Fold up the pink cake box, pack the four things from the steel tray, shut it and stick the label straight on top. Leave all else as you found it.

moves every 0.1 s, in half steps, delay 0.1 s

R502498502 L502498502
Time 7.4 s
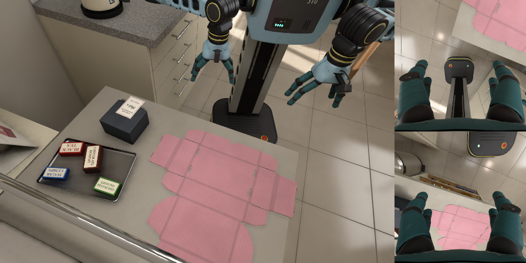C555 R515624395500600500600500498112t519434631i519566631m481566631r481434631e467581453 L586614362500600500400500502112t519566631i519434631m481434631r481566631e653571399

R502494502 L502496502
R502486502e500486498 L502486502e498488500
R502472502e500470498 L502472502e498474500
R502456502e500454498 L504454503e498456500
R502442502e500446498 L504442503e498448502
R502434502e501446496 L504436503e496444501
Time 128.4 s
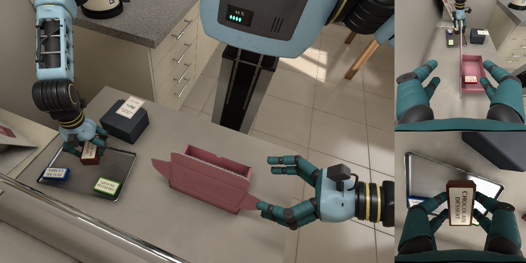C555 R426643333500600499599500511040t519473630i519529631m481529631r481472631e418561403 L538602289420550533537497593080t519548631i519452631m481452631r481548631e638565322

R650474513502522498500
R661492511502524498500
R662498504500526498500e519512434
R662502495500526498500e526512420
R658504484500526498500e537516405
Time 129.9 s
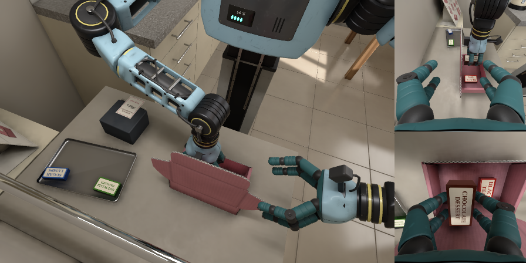C555 R506641319500600501593501463040t519473630i519529631m481529631r481472631e446568363 L538602288420550533537497593080t519548631i519452631m481452631r481548631e638565322

hold
hold
hold
R498498502
hold
hold
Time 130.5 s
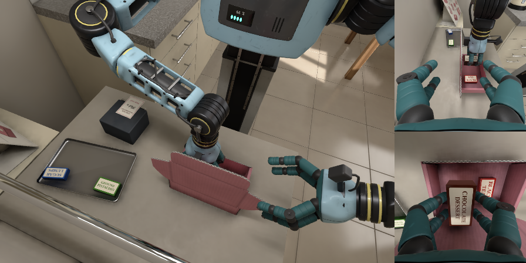C555 R506641319500600500593500463040t519473630i519529631m481529631r481472631e445569363 L538602288420550533537497593080t519548631i519452631m481452631r481548631e638565322

hold
R499526504
R499554504
R499576504
R500580502
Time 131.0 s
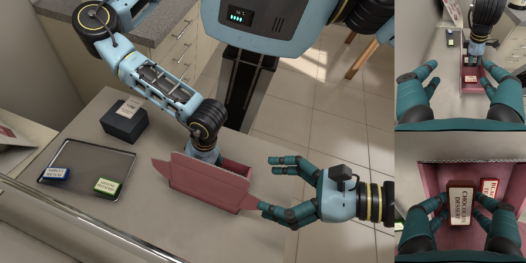C555 R505646319500600500593500463040t519473630i519529631m481529631r481472631e446570364 L538602288420550533537497593080t519548631i519452631m481452631r481548631e638565322

R500570502
R499554504
R499532504
R499514504
hold
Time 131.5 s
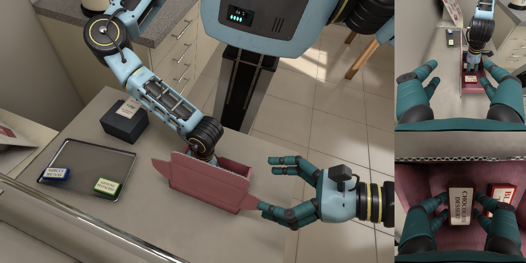C555 R505659319500600500593500463040t519473630i519529631m481529631r481472631e449577364 L538602288420550533537497593080t519548631i519452631m481452631r481548631e638565322

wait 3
R500500502t500504500i500492499m500493499r500507499
R500502502t500499500i500499500m500499500r500499500e503496496
Rt500498500i500502500m500502500r500498500
R500490502t500496500i500504500m500504500r500496500
R504456501t500490500i500511500m500511500r500490500
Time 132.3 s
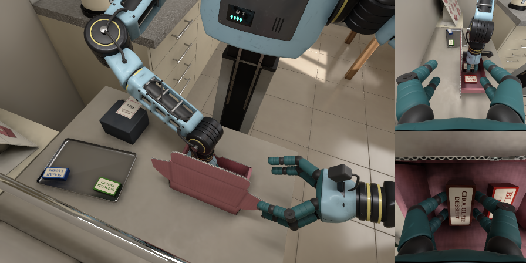C555 R505660319500600500593500463044t519471631i519531631m481530631r481470631e450577364 L538602288420550533537497593080t519548631i519452631m481452631r481548631e638565322

R506420501t500478500i500522500m500522500r500478500
R488404520498498502500t500476500i500523500m500523500r500476500
R462412546496496501500
R428442575493494503500i500508499e415458561
R406470596491494502500e405468587
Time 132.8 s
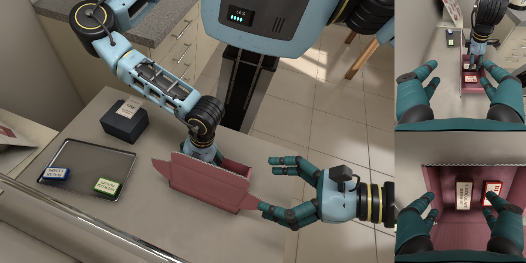C555 R503644323500600498594500465093t519445631i519555632m481554631r481446631e444571365 L538602288420550533537497593080t519548631i519452631m481452631r481548631e638565322

R388490602491492504500e403470609
R379498596491492504500e410472625
R368500568493492505500
R363500534493494505500
R362500485495494503500
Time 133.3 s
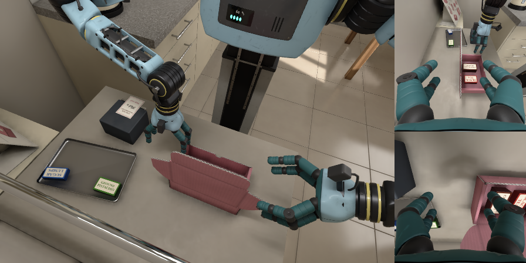C555 R478642340498600490595499470096t519444631i519556631m481556631r481444631e424564388 L538602289420550533537497593080t519548631i519452631m481452631r481548631e638565322

R368502445495496503500
R379502413
R390502399
R395500392e516498452
R401504393498498502500e522504439
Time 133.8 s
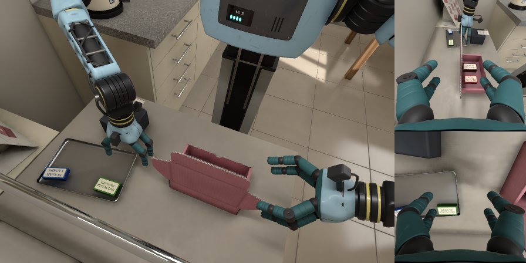C555 R452642326497599488596500472096t519444631i519556631m481556631r481444631e420561397 L538602288420550533537497593080t519548631i519452631m481452631r481548631e638565322

R416528408e526512440
R438550433
R465546462
R485526483
hold
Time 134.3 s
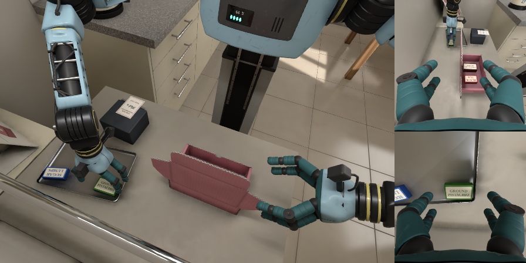C555 R437649310497599488596500473096t519444631i519556631m481556631r481444631e425564386 L538602288420550533537497593080t519548631i519452631m481452631r481548631e638565322

hold
hold
hold
hold
R499530504498502500500t500506500i500495500m500495500r500505500
R499558504
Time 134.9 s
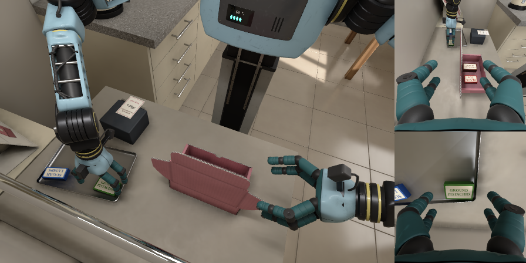C555 R437650309496599487596500473096t519444631i519556631m481556631r481444631e425564386 L538602288420550533537497593080t519548631i519452631m481452631r481548631e638565322

R499574504500502500500t500506500i500495500m500495500r500505500
R500564502t500506500i500495500m500495500r500505500
R500538502t500506500i500495500m500495500r500505500
R502518502t500506500i500495500m500495500r500505500
Rt500506500i500494500m500499500r500505500
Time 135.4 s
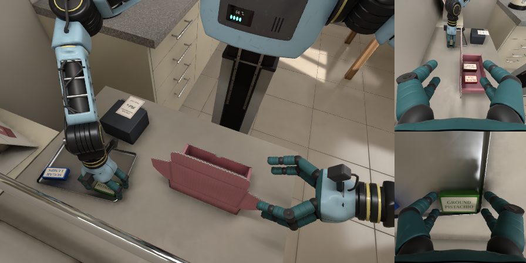C555 R437662310497599487596500472080t519453631i519549631m481549631r481451631e428570383 L538602288420550533537497593080t519548631i519452631m481452631r481548631e638565322

Rt500506500i500494500m500501500r500505500
Rt500506500i500499500m500501500r500505500
Rt500501500r500505500
Rr500505500
Rr500505500
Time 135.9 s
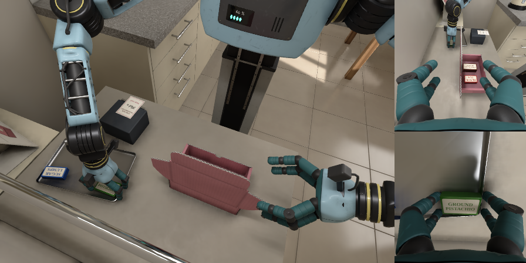C555 R437662310496599487596500472071t519460631i519547631m481549631r481457631e428571383 L538602289420550533537497593080t519548631i519452631m481452631r481548631e638565322

Rt500503500i500495500m500495500r500503500
R500498502t500508500i500488501m500489501r500509500
R500494502t500511499i500482500m500483500r500516499
R500484502t500511499m500483500r500516498
R501450504i500483499m500485500
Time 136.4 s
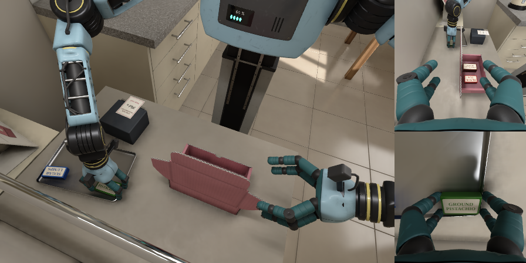C555 R437662310496599487596500472068t519461631i519545631m481546631r481461631e428571383 L538602288420550533537497593080t519548631i519452631m481452631r481548631e638565322

R505414507500498500500i500483499m500488500r500511499
R522392523500488500500i500486499e471446533
R545396541500474500500
R572426569500454500500
R595458588500440500500
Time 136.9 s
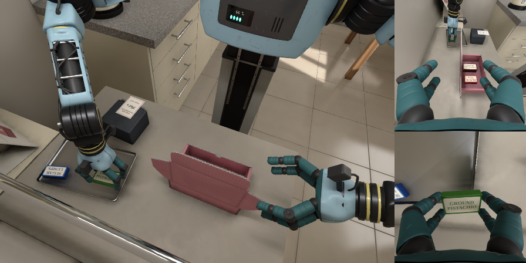C555 R440646313497599486598500478064t519462631i519543631m481544631r481463631e423563389 L538602289420550533537497593080t519548631i519452631m481452631r481548631e638565322

R611484599502430498500
R619496597502424498500
R627500578502420498500e500498498
R632502555500418498500
R634504522500416498500
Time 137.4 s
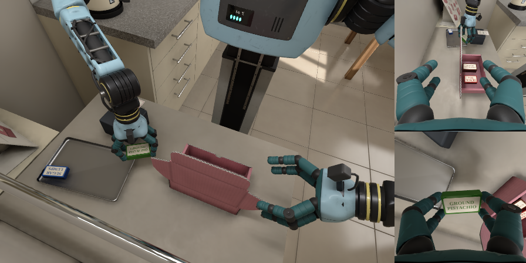C555 R462641331503599486596501527064t519462631i519543631m481544631r481463631e420560398 L538602289420550533537497593080t519548631i519452631m481452631r481548631e638565322

R634506494502416498500
R631508465502420498500
R627508448500424498500
R623508437500426498500e583514388
R615506435498430498500e587510399
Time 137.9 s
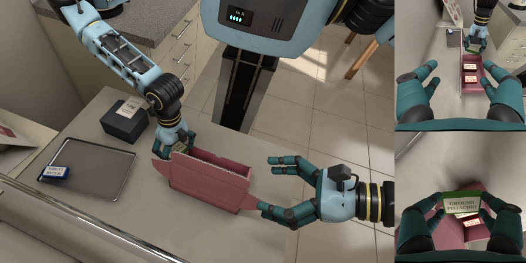C555 R490643329510599492565500576064t519462631i519543631m481544631r481463631e428563380 L538602288420550533537497593080t519548631i519452631m481452631r481548631e638565322

R583502453498450500500
R543500476
hold
hold
hold
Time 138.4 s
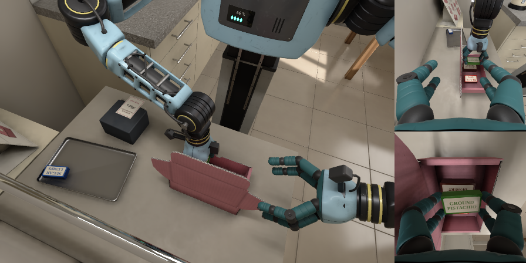C555 R506644321512599495536500593064t519462631i519543631m481544631r481463631e440564366 L538602288420550533537497593080t519548631i519452631m481452631r481548631e638565322

hold
hold
R500524502
R499546504
R499556504
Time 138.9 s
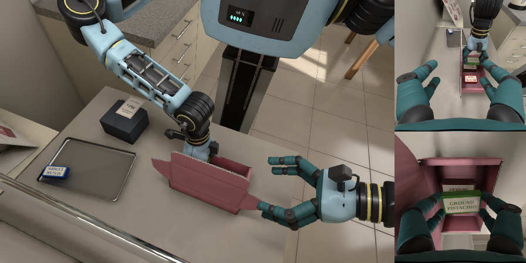C555 R506644320513599495537500593064t519462631i519543631m481544631r481463631e440564366 L538602288420550533537497593080t519548631i519452631m481452631r481548631e638565322

R500546502
R498530502
hold
hold
hold
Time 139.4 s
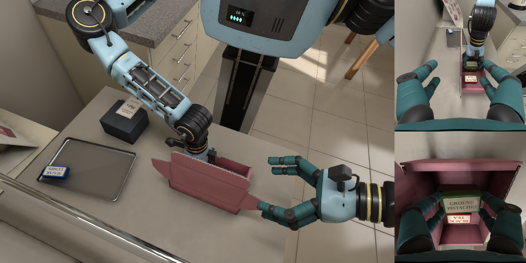C555 R505653320513599495537500593064t519462631i519543631m481544631r481463631e442569366 L538602288420550533537497593080t519548631i519452631m481452631r481548631e638565322

R499502504t500507500i500490500m500491500r500508500
Rt500502500i500497500m500497500r500503500
Rt500499500i500501500m500501500r500499500
R497492504500502500500t500497500i500503500m500503500r500497500
R488462510500514500500t500495500i500505500m500505500r500495500
